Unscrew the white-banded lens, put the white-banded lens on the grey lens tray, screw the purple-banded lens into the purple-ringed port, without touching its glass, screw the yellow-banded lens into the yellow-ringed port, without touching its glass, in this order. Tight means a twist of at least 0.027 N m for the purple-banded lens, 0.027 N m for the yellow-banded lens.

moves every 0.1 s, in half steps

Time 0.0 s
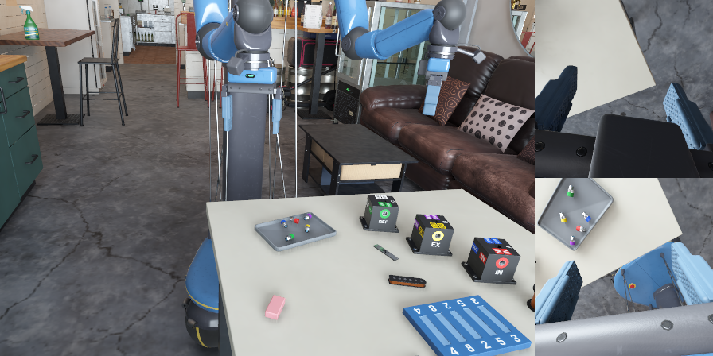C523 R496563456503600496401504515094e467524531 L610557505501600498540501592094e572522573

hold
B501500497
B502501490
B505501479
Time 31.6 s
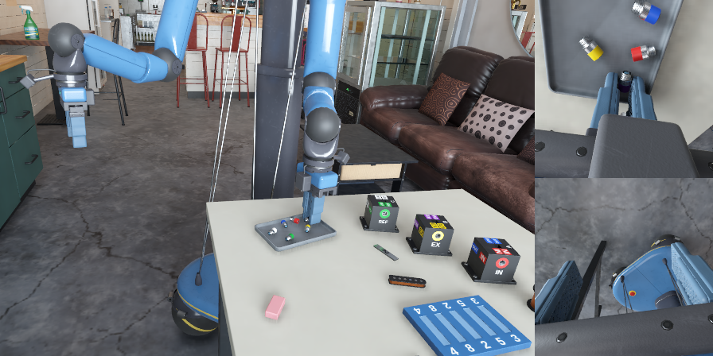C523 R389583481499600495449504586094e428544552 L534616456500600500450500587011e540551535

hold
hold
hold
L500500500500500500496
L500500500500500500504
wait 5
L500484500
L500468500
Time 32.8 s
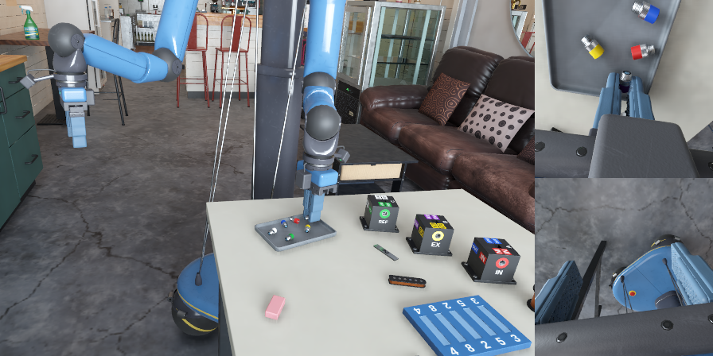C523 R389583481499600495449504586094e428544552 L534614456500600500450500587011e540551535

L506450498496496499500
L515436496489490497500
L532434489478480496500
L548440485468472496500
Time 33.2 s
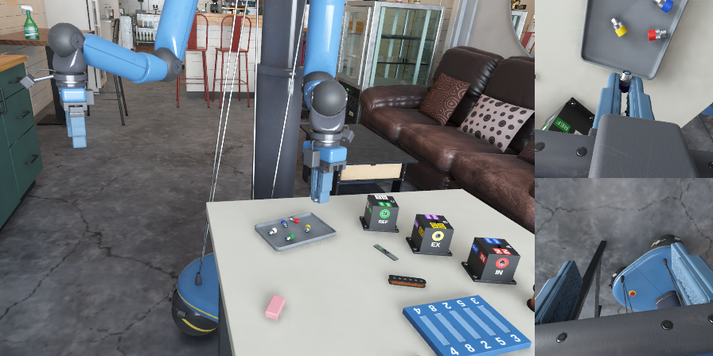C523 R389583481499600495449504586094e428544552 L539600454502599487441512580011e541550539

L555446483466468497500
L558452484471466500500
L565456486481462505500
L573460486491456511500
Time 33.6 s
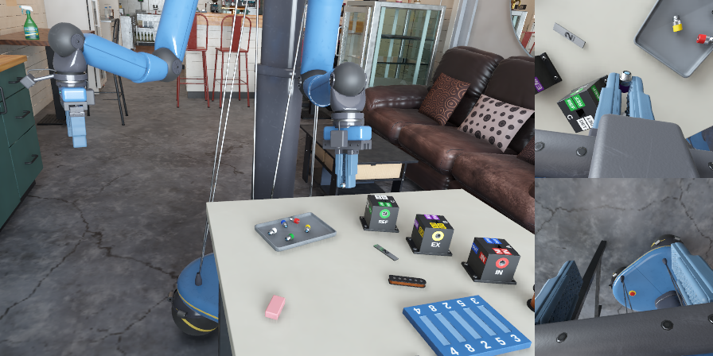C523 R389583482499600495449504586094e428544552 L550590451506596471424523561011e539550546

L581474484494452514500
L585488483494450514500
L574504490504456514500
L561514496516462512500
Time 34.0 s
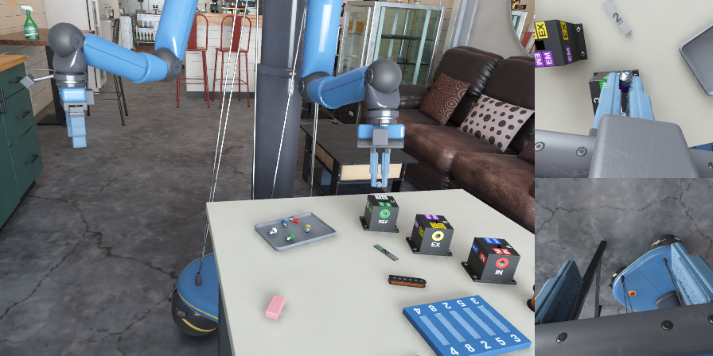C523 R389583481499600495449504586094e428544552 L568587448505596471405514529011e538551538

L553518498528466513500
L549518499537468513500
L540512502532474510500
L529508500522482504500
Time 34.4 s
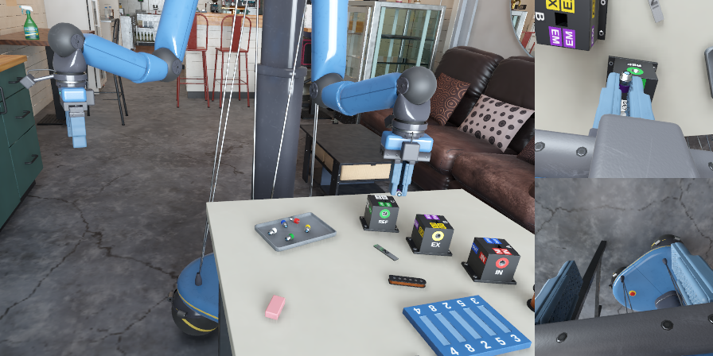C523 R389583481499600495449504586094e428544552 L579591447500600496400501506011e545550522

L515502502513490501500
hold
hold
L500500500
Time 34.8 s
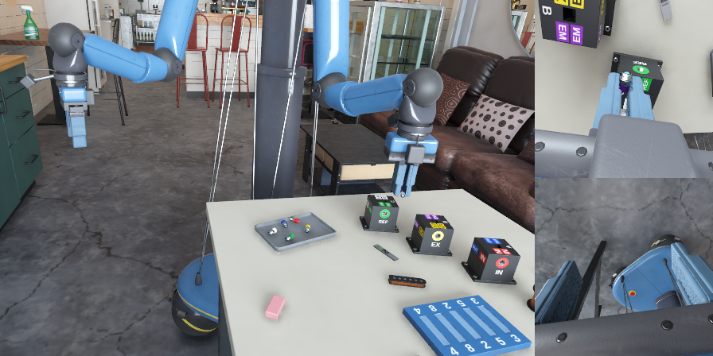C523 R389583481499600495449504586094e428544552 L580591448500600500400500503011e547549518

hold
L502500499501500502500
L511504501500500506500
L522510504499500513500
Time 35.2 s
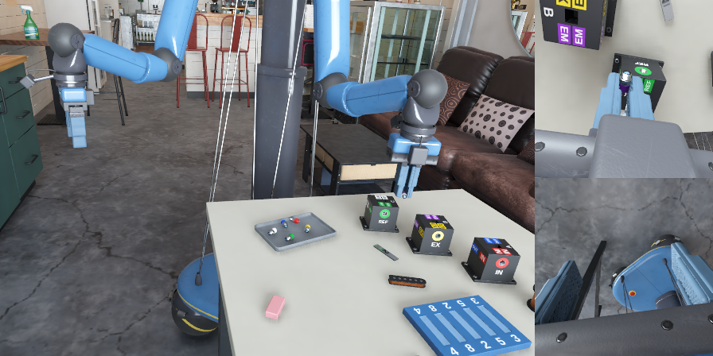C523 R389583481499600495449504586094e428544552 L582592448497600500400497503011e547549518

L537516506499500521500
L545520506501500525500
L545528506501500520500
L541536505500500515500
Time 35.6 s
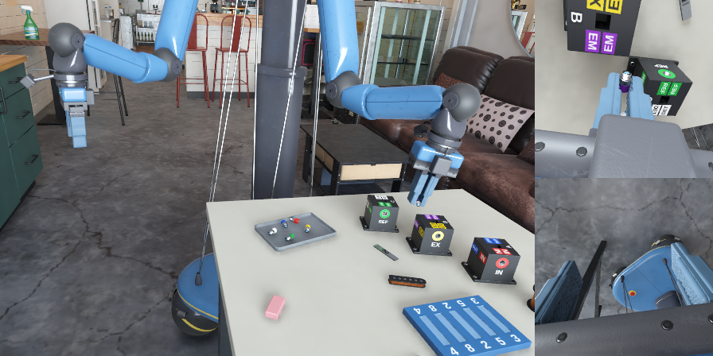C523 R389583481499600495449504586094e428544552 L591598449481598501402481503011e554548513

L535540505
L528540503
L516530498
L508516490
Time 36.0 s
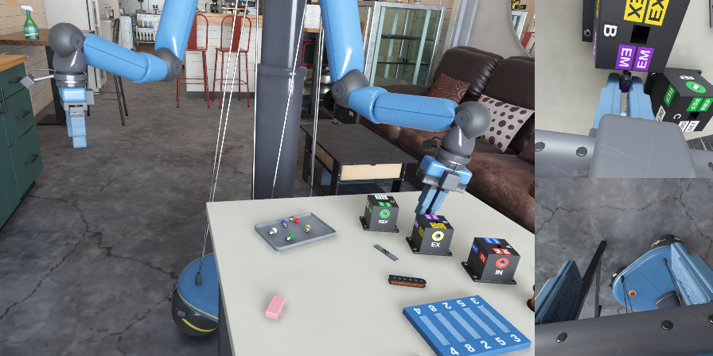C523 R389583481499600495449504586094e428544552 L596606449479598501402479503011e558546511

L503506489
L502500491
L500498494
L500500494
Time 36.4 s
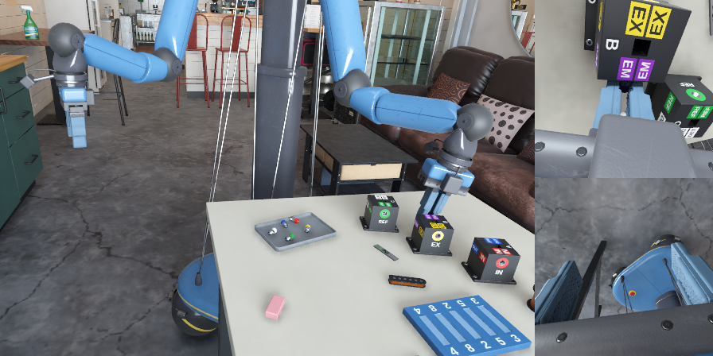C523 R389583481499600495449504586094e428544552 L596606447479598501402479503011e559546509

L500500494
L500498494499500498500
L501498496501500489500
L501500496501500479500
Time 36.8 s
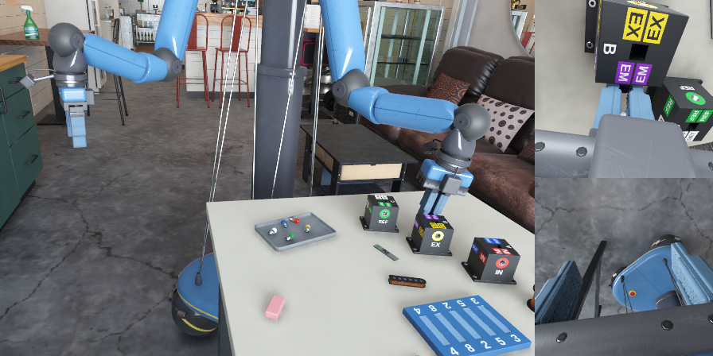C523 R389583481499600495449504586094e428544552 L596606446482598501402482503011e558546509

L503500495499500465500
L503500497498500455500
L503500497498500453500
L503500497498500455500
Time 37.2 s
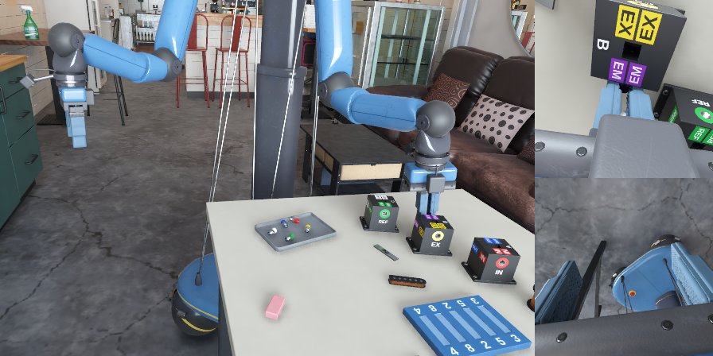C523 R389583481499600495449504586094e428544552 L597606446518598500402518503011e550549515

L501498498498500463500
L501498498497502474500
L501498502498502486500
L500498508
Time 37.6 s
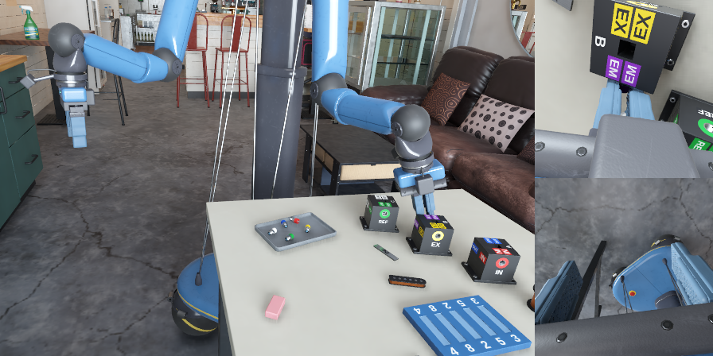C523 R389583481499600495449504586094e428544552 L597606446534594499406534503011e546550520

hold
hold
hold
L501500504
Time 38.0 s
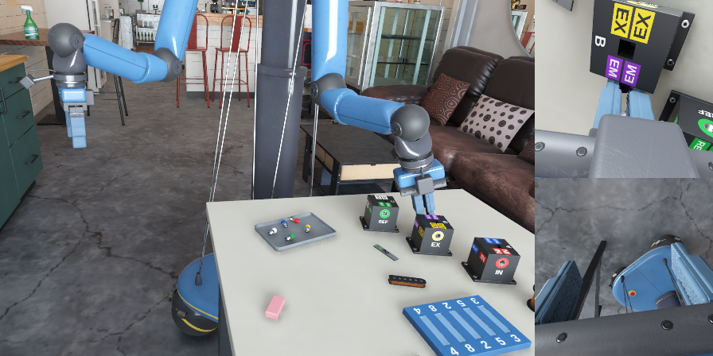C523 R389583481499600495449504586094e428544552 L597606446534594498406534503011e545550521

L500500500502498499510
L500500500502498499508
L500500500500500500500
hold
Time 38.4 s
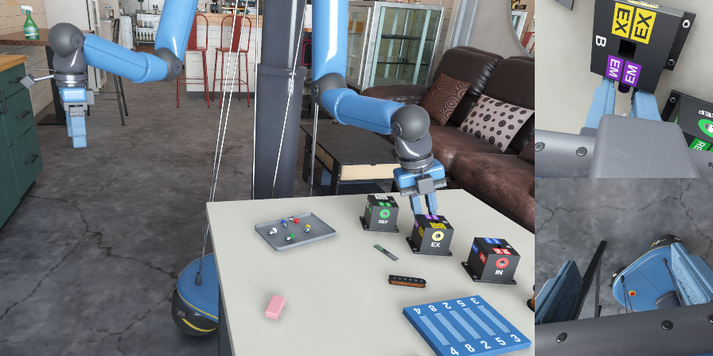C523 R389583481499600495448504586094e428544552 L597606446534594499406534503021e546550520

L501498502
L505496505
L509498510
L510508508
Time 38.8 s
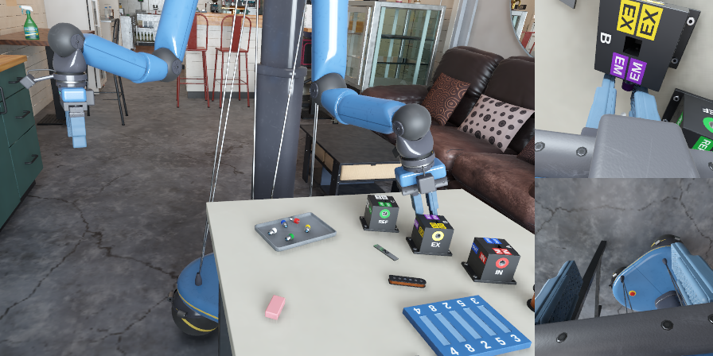C523 R389583481499600495449504586094e428544552 L598606447534594499406534503020e545550521

L513522503
L513528501
L510528499
L500520500
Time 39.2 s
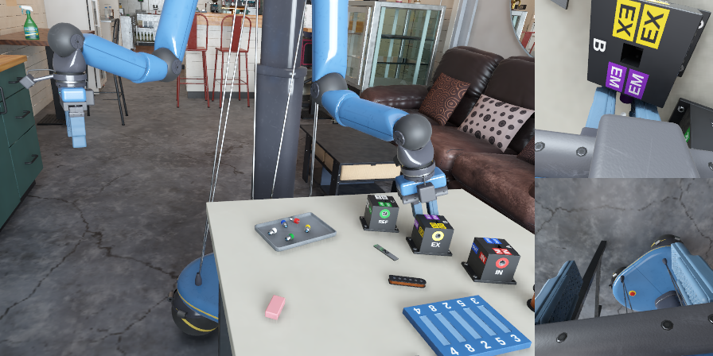C523 R389583481499600495449504586094e428544552 L599611447534594499406534503020e546550520

L492510500
L485494500
L485478500
L484472500
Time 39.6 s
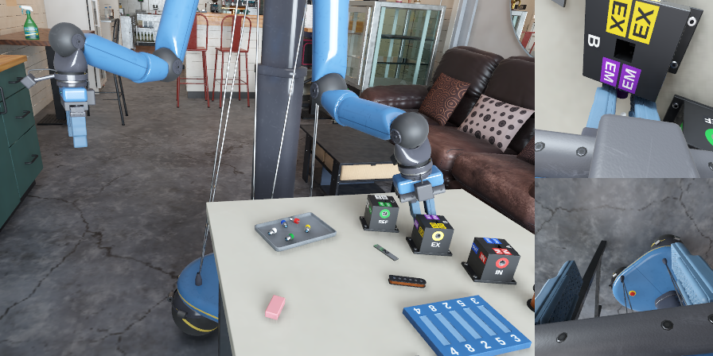C523 R389583481498600495448504586094e428544552 L598610447534594499406534503019e545550521

L487470499
L502478499
L515490500
L518506499
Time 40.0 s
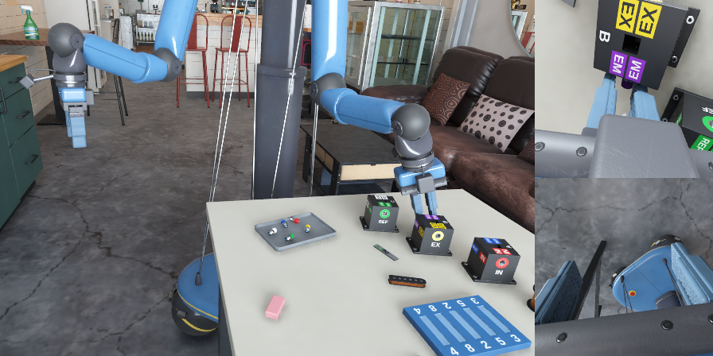C523 R389583481499600495449504586094e428544552 L598606447534594499406534503019e545550521

L514522498
L512528499
L510528499
L500520500
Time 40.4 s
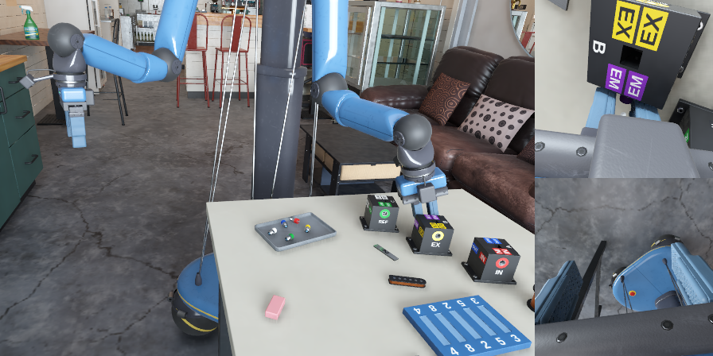C523 R389583481499600495449504586094e428544552 L599612447534594499406534503019e546550520

L492510500
L485494500
L484478500
L484470500
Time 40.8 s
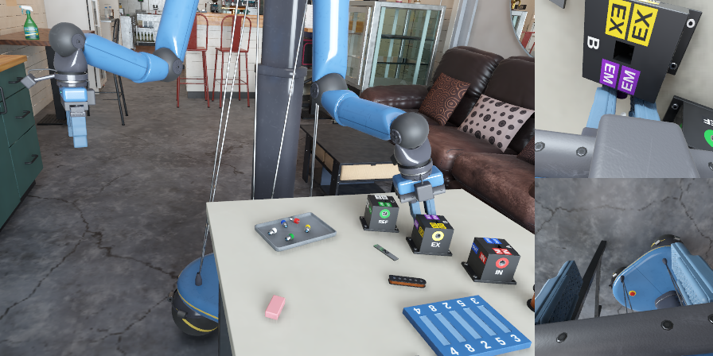C523 R389583481498600495448504586094e428544552 L598610447534594499406534503019e545550521

L487470499
L502478499
L516490500
L518508499
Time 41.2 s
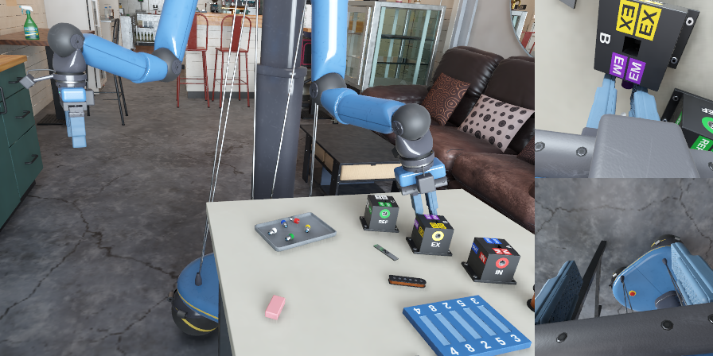C523 R389583481499600495449504586094e428544552 L598606447534594499406534503019e545550520

L514522498
L512528499
L510528499
L500520500
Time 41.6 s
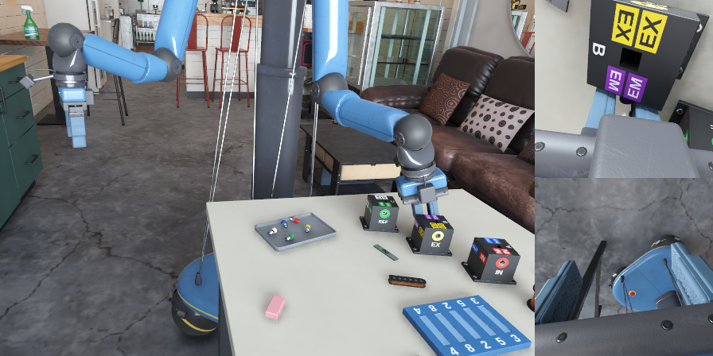C523 R389583481499600495449504586094e428544552 L599612446534594499406534503019e546550519

L492510500
L485494500
L484478500
L484470500
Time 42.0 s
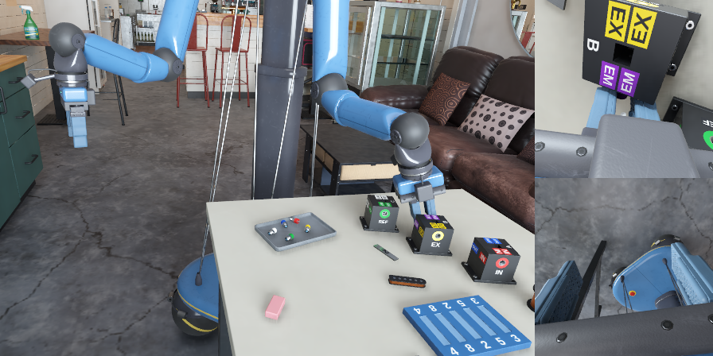C523 R389583481498600495448504586094e428544552 L597609447534594499406534503019e546550520

L487470499
L502478499
L516490500
L519508501
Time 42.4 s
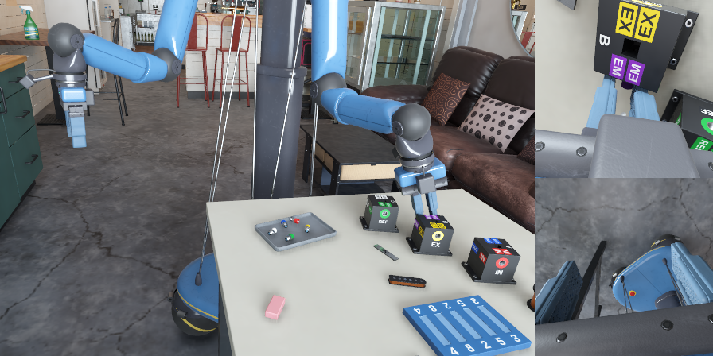C523 R389583481499600495449504586094e428544552 L598606446534594499406534503020e546550520

L515522500
L512528499
L510528499
L500520500
